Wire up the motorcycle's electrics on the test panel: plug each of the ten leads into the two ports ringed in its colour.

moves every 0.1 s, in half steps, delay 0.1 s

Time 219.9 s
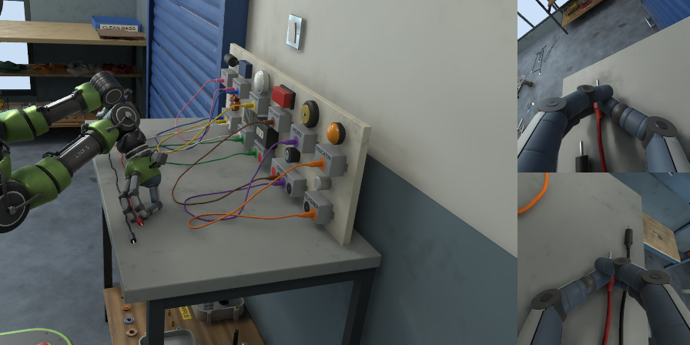C524 R449644504515555418430447452000t500499640i512499643m488515647e386623469 L393644653457555572585552511000t500502641i512501643m488485647e336623560

R515432510503486499500 L513426490
R529396518503474497500t500521486i500485491m500470485 L526380489t500476484i500517490m500531484
R543376526503458497500t500516491i500489494m500474488 L536344484t500481488i500513492m500527486
R551372529505446498500t500511495i500494497m500479492 L546326482t500486492i500508495m500523490
R555376530505436498500t500508497i500496498m500482493 L566328479m500522490
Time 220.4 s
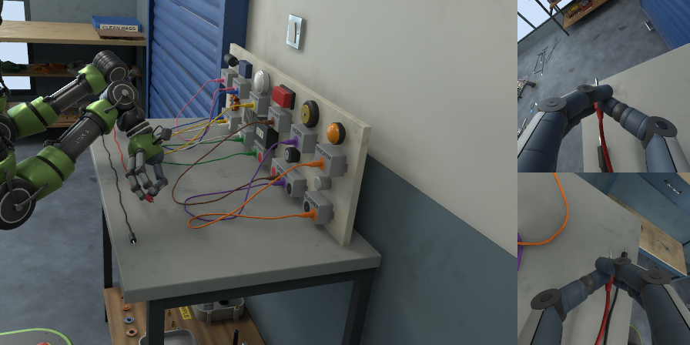C524 R454628507528557422438449441000t500498641i512500643m488515647e387623472 L397625651457555571585552511000t500502641i512501643m488486647e341624564

R551384529506430496500t500509495i500495497 L590340474500500500500t500483490i500511494m500525489
R546394531506428496500t500510495 L620372470500512500500t500480487i500515491m500527486
R540406533506426496500 L640406468499526497500
R536420540506426496500 L641440464498546495500t500485492i500510495m500522490
R533432546507424494500 L631462462498562495500t500490495i500505497m500518492
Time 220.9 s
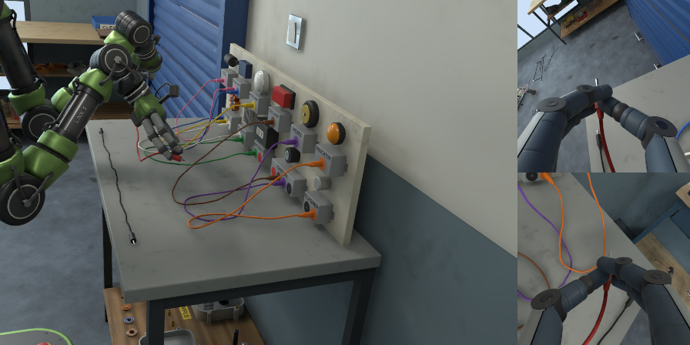C524 R466605516564559450477454415000t500498642i512501644m488514647e391622476 L422597646466556576586551501000t500502641i512500643m488486647e371618578

R536448551507424494500 L610478456499572493500t500487493i500507496m500520491
R538462556509424495500 L595486450497576492500t500484491i500511494m500523490
R543476565508424497500 L581490444497580492500t500481488i500514492m500525488
R549486571508424497500 L570490438497580492500t500478485i500516490m500528486
R559490584508426497500 L560492431497580492500t500475482i500518488m500530483
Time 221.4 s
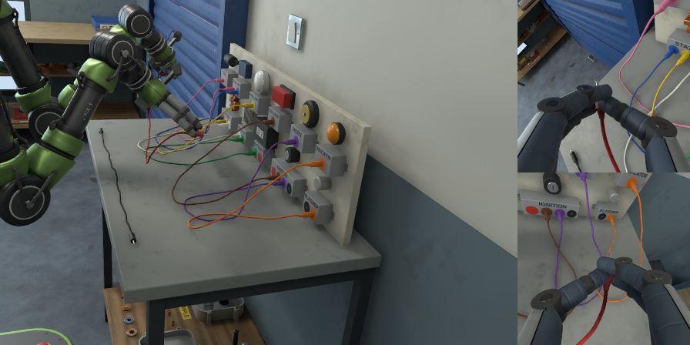C524 R474598527580559488518457411000t500498642i512501644m488514647e393622476 L441594637505558581579548461000t500503641i512500643m488486647e373618578

R571494597508432497500t500514493i500491495m500480492 L552494424497580492500t500474481i500519488m500532483
R587506610505450498500t500512494i500492496m500482493 L543494418497580492500m500532482
R602524616503468497500t500515491i500489494m500478490 L541496413497580492500
R605562609503484499500t500518488i500487492m500475488 L542496407497580492500
R599598591t500521486i500484490m500472486 L547496398497578492500
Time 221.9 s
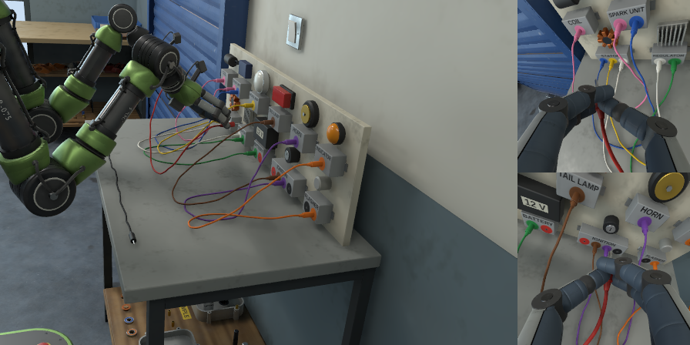C524 R493600551580557521549460423000t500498641i512501644m488514648e407618483 L454593619553558561544543421000t500502641i512502642m488486647e367620577

R584632566t500523484i500482489m500469484 L564496388497570492500
R569648543t500526481i500480488m500467482 L582500386496558494500
R557644525i500481488 L597508414497538497500
R547626517m500466482 L599516451
R538590513i500482488 L584516484
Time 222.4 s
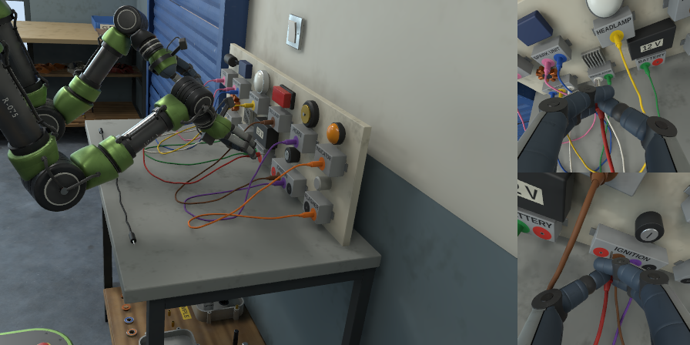C524 R507624560579557522550460423000t500499641i512498643m488514648e409617484 L468593601573557538515540410000t500502641i512502642m488486647e370619576

R530556510 L559514502
R519526507 L532506506501502498500
Rt500522485i500486491m500470485 Lt500478485i500514491m500528485
Rt500518489i500490494m500474488 Lt500483490i500509495m500524489
Rt500513493i500494496m500479491 Lt500488494i500505497m500519492
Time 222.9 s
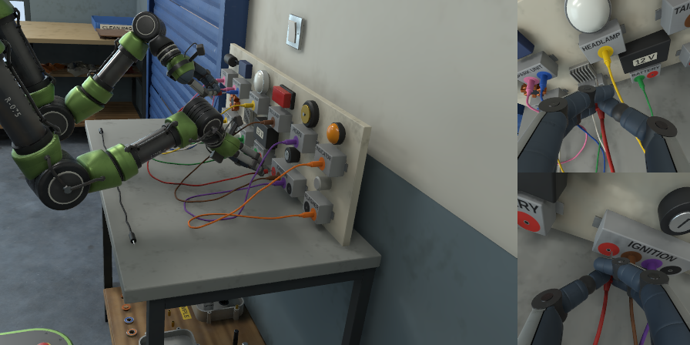C524 R512634562579557522550460423000t500498641i512499643m488514648e410616485 L478595601574556536513540410000t500502641i512502643m488486647e376617577

Rt500510495i500496497m500482492 Lt500491496i500503498m500517493
Ri500495497
Lt500490495i500505497
hold
L498500499
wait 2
R499500502498502506500
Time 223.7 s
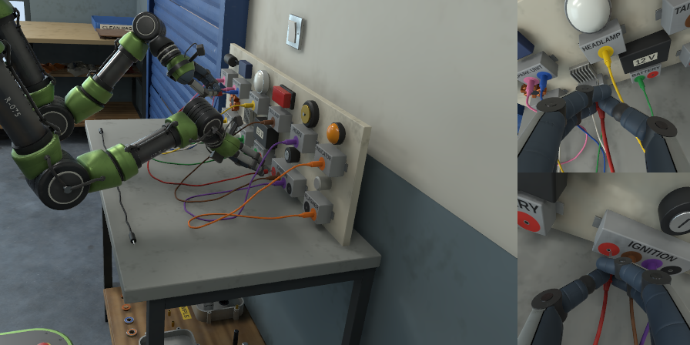C524 R512634562579557522550460423000t500498642i512501644m488514648e410616485 L478596601574556536513540410000t500503642i512499644m488487647e376617577

R501500503496504509500
R502500505495506513500
R502498505494506515500
R505496504
R509496504
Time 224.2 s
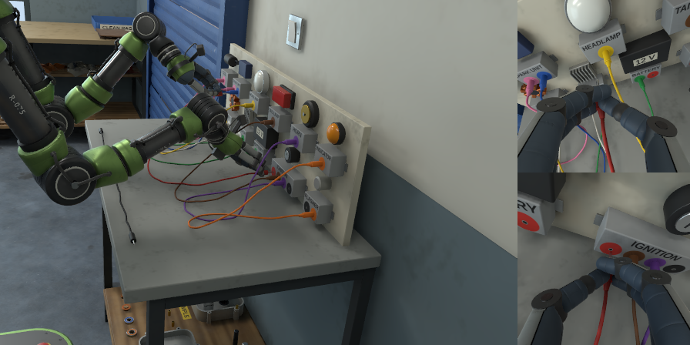C524 R513634563576563518550462423000t500498642i512501644m488514648e413614487 L478596601574556536514540410000t500503642i512499644m488487647e376617577

R509500504
R509498504
hold
hold
Rt500514493i500491495m500479491
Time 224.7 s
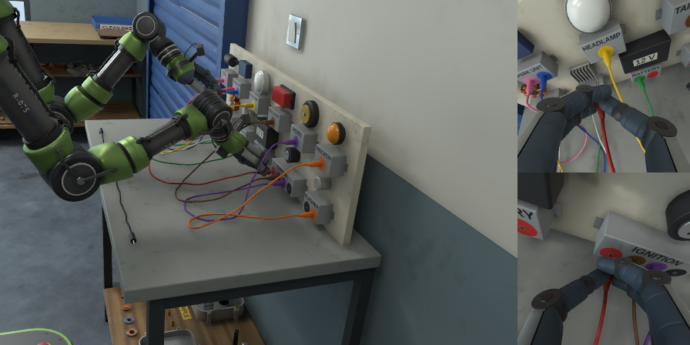C524 R514634564575564517551462423000t500498642i512501644m488514648e416613489 L478596601574556536514540410000t500503642i512499644m488487647e376617577

Rt500517490i500488493m500476489
Rt500520487i500485491m500473487
Rt500523484i500483490m500471485
R503498499t500527480i500480487m500467482
R506498500
R513498501
R514498501
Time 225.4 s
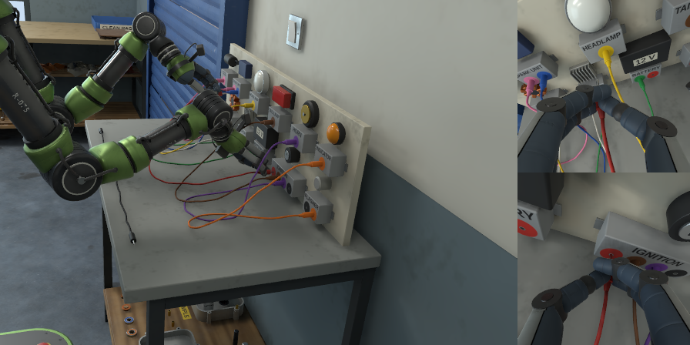C524 R514634564574565517551462423000t500498641i512498643m488514647e416613489 L478596601574556536514540410000t500503642i512499644m488487647e376617577

R518498503
R518498503
R521498502
R523498503
R521500502 L501500498
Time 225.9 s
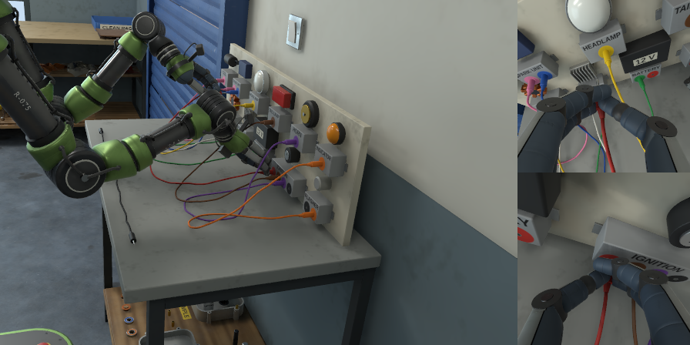C524 R517634565574565517551462423000t500498641i512498643m488514647e417612490 L478596601574556536514540410000t500503642i512499644m488487647e376617577

hold
hold
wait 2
R505498498
R497498497
R493498495
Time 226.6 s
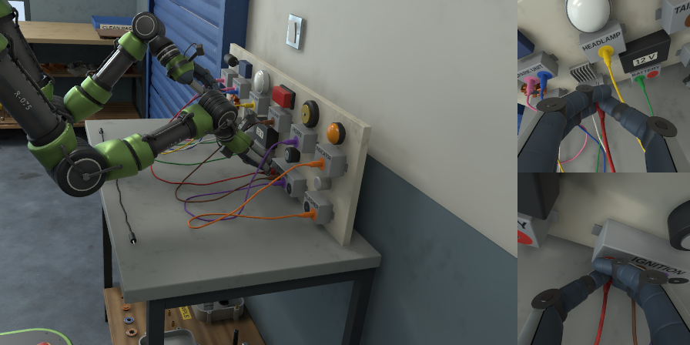C524 R517634565574565517551462423000t500498641i512498643m488514647e418611490 L478596601574556536514540410000t500503642i512499644m488487647e376617577

hold
R497498497
R503498499
R504498500
Rt500525482i500484490m500469484
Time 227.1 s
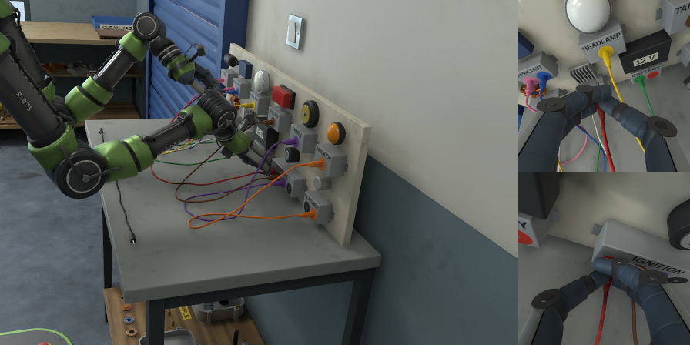C524 R517634565575564517551462423000t500498642i512498643m488514647e418612490 L478596601574556536514540410000t500503642i512499644m488487647e376617577

Ri500484489m500468483
Rt500527480i500483488m500467482
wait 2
R503498499t500515491i500491495m500482493
R499496497t500499500i500500501m500499500
R491486494t500498500i500501500m500501500
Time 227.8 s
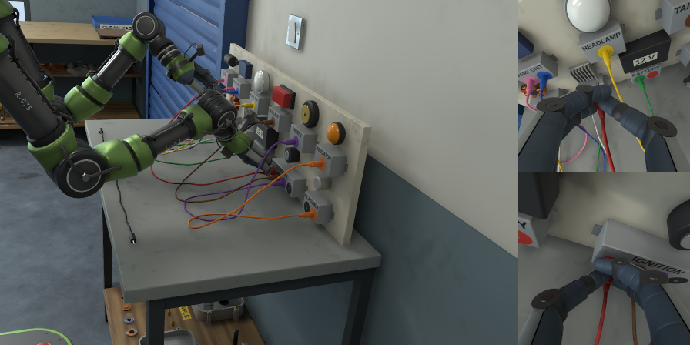C524 R517634565575564517551462423000t500497642i512499644m488514647e418612490 L478596601574556536514540410000t500503642i512499644m488487647e376617577

R478472491t500497500i500502499m500503500
R452442481t500497500i500503499m500504500
R430408470t500490502i500512501m500507500 L497498497
R415378460500502500500t500488503i500514502m500503499 L499498491
R408364450500508500500t500489503i500513502m500500499 L503498482
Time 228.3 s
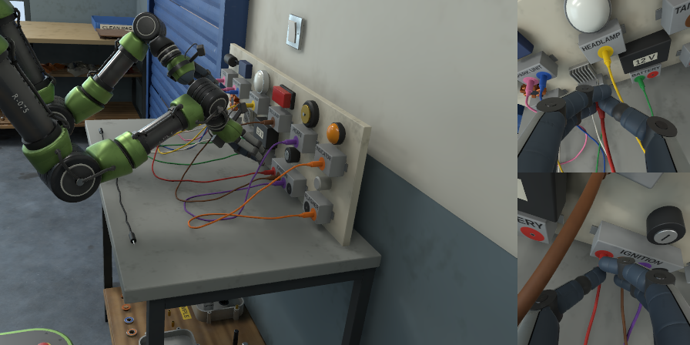C524 R510624562575564517551462423004t500491642i512506644m488519647e415613489 L478596601574556536513540410000t500503642i512499644m488487647e376617577

R402368439498522499500t500493502i500508502 L513498467
R398388427498538499500 L521498452
R402426416499554497500 L529502438
R409462410500566496500 L532506431
R419496407498572495500i500501500 L535518430
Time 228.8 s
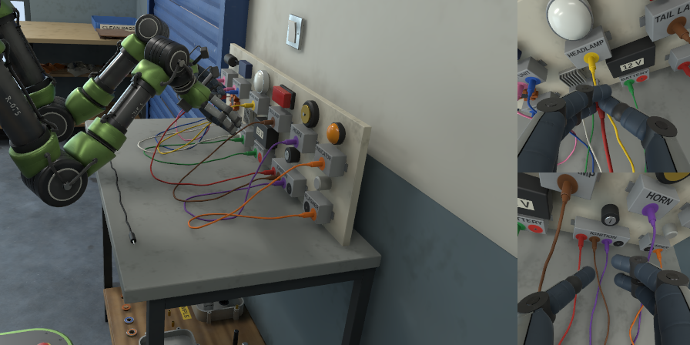C524 R491603549577564501533461414018t500482645i512517646m488518646e408616487 L482596593574556536514540410000t500503642i512499644m488487647e377617574

R428516411498576495500 L537530433
R437530415498576495500 L538544444
R442536419498576495500 L539554457
R444538419498576495500 L535564471t500489494m500516494
R444538419498576495500t500499500 L533570483
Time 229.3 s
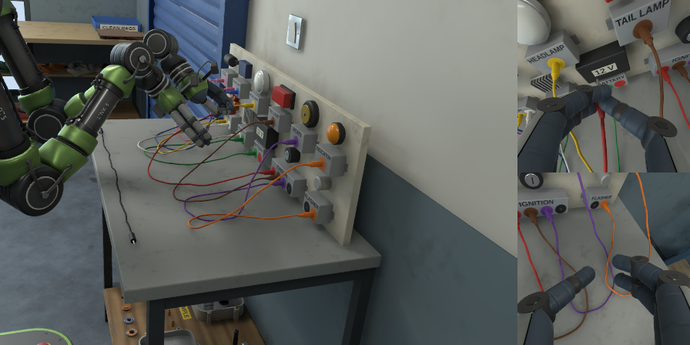C524 R477607530569561462486460410019t500482645i512518646m488518646e397620483 L490604582574557537514541410000t500503642i512499644m488487647e378617570

R442538419498576495500 L529574492
R442540414498576495500 L525576501t500490495
R438544408498574495500 L526578506
R434550400498572495500 L524578510i500506497
R429562392497562497500 L526576510m500517493
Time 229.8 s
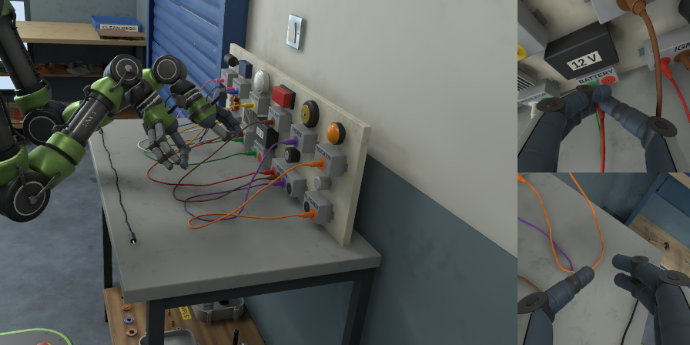C524 R463616510540558429438460433020t500481645i512518646m488518646e391622477 L497621581574557536514540410000t500503642i512499644m488486648e375618569

R426574389497550497500 L526572510
R431580399498532499500 L527562509
R443580417 L525548508
R459566441 L520530508
R474548462500502500500 L517518507
